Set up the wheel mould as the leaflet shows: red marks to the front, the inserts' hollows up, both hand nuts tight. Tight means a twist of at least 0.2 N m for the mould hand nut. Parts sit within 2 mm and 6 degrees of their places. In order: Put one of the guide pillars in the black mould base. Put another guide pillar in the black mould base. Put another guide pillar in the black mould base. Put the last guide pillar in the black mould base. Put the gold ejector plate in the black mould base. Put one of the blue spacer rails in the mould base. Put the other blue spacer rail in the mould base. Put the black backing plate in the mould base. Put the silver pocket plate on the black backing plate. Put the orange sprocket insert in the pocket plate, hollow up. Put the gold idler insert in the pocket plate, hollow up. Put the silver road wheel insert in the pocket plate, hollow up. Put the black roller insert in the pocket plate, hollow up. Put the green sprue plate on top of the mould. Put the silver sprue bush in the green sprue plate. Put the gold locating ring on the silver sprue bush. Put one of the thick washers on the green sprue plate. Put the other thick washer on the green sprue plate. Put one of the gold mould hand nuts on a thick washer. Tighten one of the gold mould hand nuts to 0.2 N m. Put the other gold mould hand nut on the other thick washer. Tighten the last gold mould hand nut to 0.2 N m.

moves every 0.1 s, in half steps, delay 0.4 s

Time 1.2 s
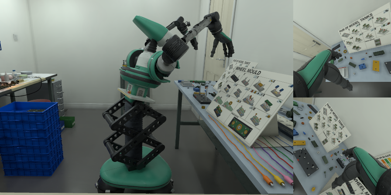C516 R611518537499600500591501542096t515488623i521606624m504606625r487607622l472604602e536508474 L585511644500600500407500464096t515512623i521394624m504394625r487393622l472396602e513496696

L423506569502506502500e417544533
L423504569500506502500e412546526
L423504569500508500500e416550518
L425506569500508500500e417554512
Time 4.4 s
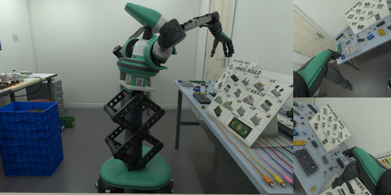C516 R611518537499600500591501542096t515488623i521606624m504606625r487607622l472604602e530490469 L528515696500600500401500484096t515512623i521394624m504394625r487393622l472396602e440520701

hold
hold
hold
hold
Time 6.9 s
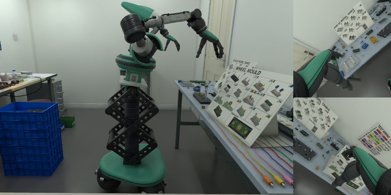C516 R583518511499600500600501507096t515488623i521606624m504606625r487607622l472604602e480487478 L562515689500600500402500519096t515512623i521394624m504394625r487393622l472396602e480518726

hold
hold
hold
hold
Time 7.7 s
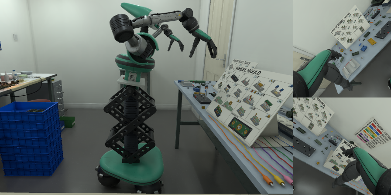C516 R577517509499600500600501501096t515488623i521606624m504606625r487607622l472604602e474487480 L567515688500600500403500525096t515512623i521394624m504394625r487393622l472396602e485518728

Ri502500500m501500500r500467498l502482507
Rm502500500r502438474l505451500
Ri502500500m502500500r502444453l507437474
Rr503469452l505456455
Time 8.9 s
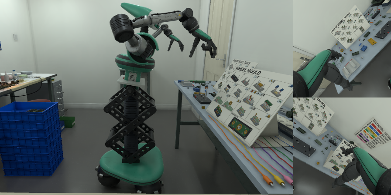C516 R577518509499600500600501501096t515488623i524605624m506606625r490540570l479539562e475487480 L567515688500600500403500525096t515512623i521394624m504394625r487393622l472396602e485518728

R544530534500504498500t500513500i500487500m500488500
R535522530499504496500t500513500i500488500m500488500
R530520528t500512500i500488500m500488500
R532522526502504498500t500510500i500488500m500488500e547506500
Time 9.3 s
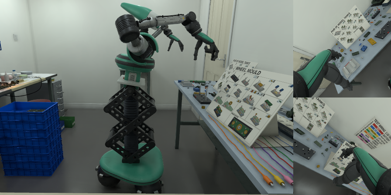C516 R585523516500600500600500498072t515502624i524588625m506592625r490540567l478539559e488489476 L566515688500600500403500525096t515512623i521394624m504394625r487393622l472396602e485518728

R543526528502506498500t500509500i500495500m500488500e532442518
R548530535500504498500t500509500i500495500m500495500e537408533
R554536542499504496500t500505500m500495500
R566542541501506496500t500503500m500497500
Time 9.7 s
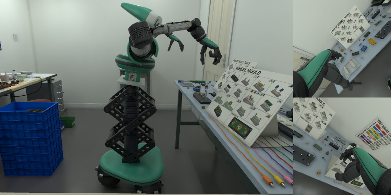C516 R593529522501600500600499495042t515517624i524572625m506576625r490540567l478539559e500494474 L567515688500600500403500525096t515512623i521394624m504394625r487393622l472396602e485518728

R577548537501506496500i500498500m500498500
R584550532501508496500t501510498i499495499m500495498r500500498l501500499
R585550527501508496500t500502500i499500500m500499500r500500499l501500500
R586550521501506494500i500501500
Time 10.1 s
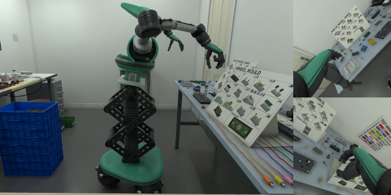C516 R604536529503600499600497491025t515526624i524566626m506567625r490540567l478539559e511476483 L567515688500600500403500525096t515512623i521394624m504394625r487393622l472396602e485518728

R588548512501506494500e581528534
R590548502499508494500e577548525
R591548495499508496500e568552525
R591546493501508496500e565544536
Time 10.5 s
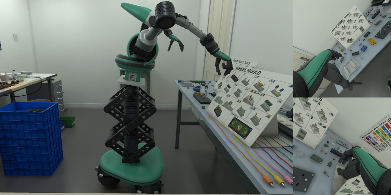C516 R622547535504600499599496486017t516531624i523563625m506564625r490540566l479539559e531471495 L567515688500600500403500525096t515512623i521394624m504394625r487393622l472396602e485518728

R588544492501506494500e559544539
R580538494499506494500e555550538
R566534494499506494500e544544534
R550524496e532532528
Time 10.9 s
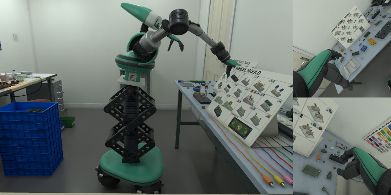C516 R641558536506600499598494480021t515529624i524565625m506565625r490540566l479539559e547481501 L567515688500600500403500525096t515512623i521394624m504394625r487393622l472396602e485518728

R536514497499502496500
R518504496
hold
hold
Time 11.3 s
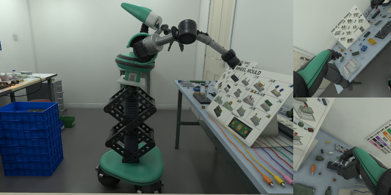C516 R657567534508600498597492476021t515529624i524565625m506565625r490540566l479539559e557490508 L567515688500600500403500525096t515512623i521394624m504394625r487393622l472396602e485517728

hold
hold
R500500500
hold
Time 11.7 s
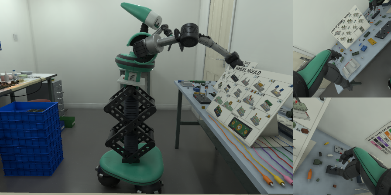C516 R660568534509600498596491475021t515529624i524565625m506565625r490540566l479539559e558492510 L567515688500600500403500525096t515512623i521394624m504394625r487393622l472396602e485517728

hold
R506516501
R511534504e512528508
R509542502e511534504
R504538501e509528502
R500526500e506520501
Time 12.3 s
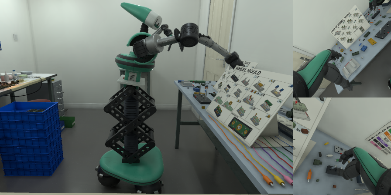C516 R660568534509600498596490475021t515529624i524565625m506565625r490540566l479539559e559492510 L567515688500600500403500525096t515512623i521394624m504394625r487393622l472396602e485517728

R498518498e502510500
R498508498
hold
hold
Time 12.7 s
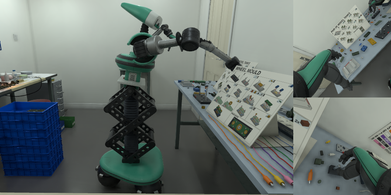C516 R662577534509600498597491475021t515529624i524565625m506565625r490540566l479539559e560498511 L567515688500600500403500525096t515512623i521394624m504394625r487393622l472396602e485518728

hold
hold
hold
Rt500505500i500495500m500495500
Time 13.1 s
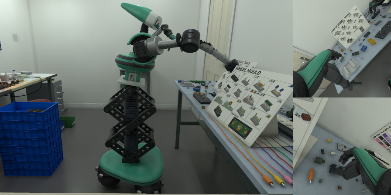C516 R661579534509600498596490475021t515529624i524565625m506565625r490540566l479539559e561499511 L567515688500600500403500525096t515512623i521394624m504394625r487393622l472396602e485518728

hold
Rt500505500i500495500m500495500
Rt500505500i500495500m500495500
Rt500504500i500495500m500495500
Rt500505500i500494500m500495500
Rt500505500i500494500m500494500
Rt500501499i500498499m500499499
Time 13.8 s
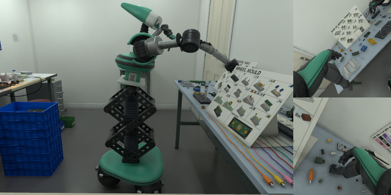C516 R661579534509600498596490475011t515534624i524559625m506559625r490540566l479539559e561499511 L567515688500600500403500525096t515512623i521394624m504394625r487393622l472396602e485518728

Rt500505498i499497498m500498498r500500499l500500499
Rt501509497i498497498m500498498r500500497l500500497
Rt501509497l501500497
Ri499496499m500497499r500500497
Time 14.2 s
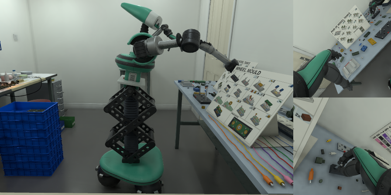C516 R661578534509600498596490475002t515537625i524554626m506554626r490540566l479539559e561499511 L567515688500600500403500525096t515512623i521394624m504394625r487393622l472396602e485518728

Ri499495498r500500497l501501498
Ri499494498m500496498l501501498
Rr500500497l500500498
Rr500501497l500500498
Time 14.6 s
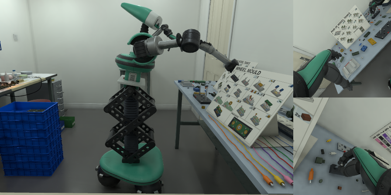C516 R661579534509600498596491475001t515539624i523555626m506554625r490540563l479539557e561499511 L567515688500600500403500525096t515512623i521394624m504394625r487393622l472396602e485518728

R500496500
R502482500m500497499r500501497l500501498
R500466502
R491452508500498500500
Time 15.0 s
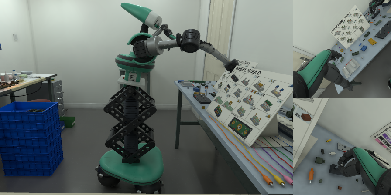C516 R661579534509600498596491475001t515538624i524554625m506554625r490540560l479540554e561499511 L567515688500600500403500525096t515512623i521394624m504394625r487393622l472396602e485518728

R479452517500496500500r500501499l500501499
R458464535500490500500
R438484554498484500500
R427494564500480500500r500501499
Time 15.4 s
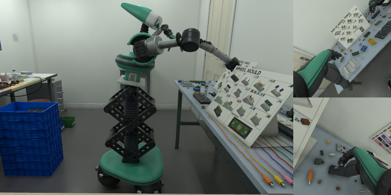C516 R661574534509600498596490476001t515538624i524554625m506554625r490541557l478540552e559496510 L567515688500600500403500525096t515512623i521394624m504394625r487393622l472396602e485518728

R424498567500480502500
R424500567500480502500
R424500567500480502500
R422500567500480502500e487494486
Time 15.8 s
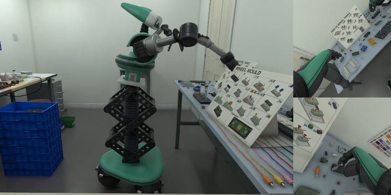C516 R652568544510599498598490484001t515538624i524554625m506554625r490542556l478541551e554489505 L567515688500600500403500525096t515512623i521394624m504394625r487393622l472396602e485518728

R422500569500478502500
R424500569500478502500
R424500567500480500500
R424500567500480500500
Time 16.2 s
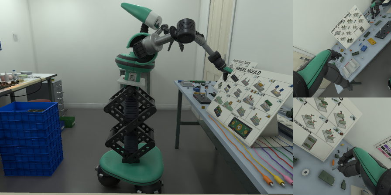C516 R636567558510600500599490499001t515538624i524554625m506554625r490543556l478541551e551487502 L567515688500600500403500525096t515512623i521394624m504394625r487393622l472396602e485518728

R426500566500480502500
R435506559500482502500
R447516548500486502500
R469528527500492502500
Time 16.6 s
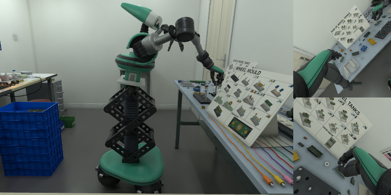C516 R619567574510599501598490515001t515538624i524554625m506554625r490543556l478541551e550485503 L567515688500600500403500525096t515512623i521394624m504394625r487393622l472396602e485518728

R490530510
R500520500
Rt502508498
hold
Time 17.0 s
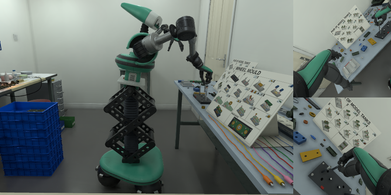C516 R606569586509600503596491526001t515538624i524554625m506554625r490543556l478541551e553485506 L567515688500600500403500525096t515512623i521394624m504394625r487393622l472396602e485518728

hold
hold
hold
hold
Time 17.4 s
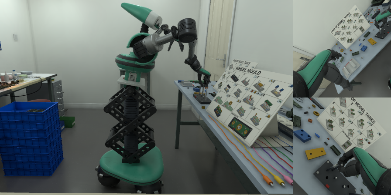C516 R606573586509600503596491527001t515538624i524554625m506554625r490543556l478541551e554486506 L567515688500600500403500525096t515512623i521394624m504394625r487393622l472396602e485518728

R499504496500500498500
R499506494
R499508496
R500508498
R500508500
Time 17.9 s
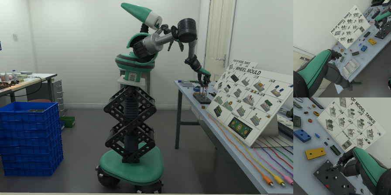C516 R606573586509600503596490527001t516538624i524555626m506554625r490543556l478541551e554487506 L567515688500600500403500525096t515512623i521394624m504394625r487393622l472396602e485518728

R500508500
R500508500
R500508500
R500510500
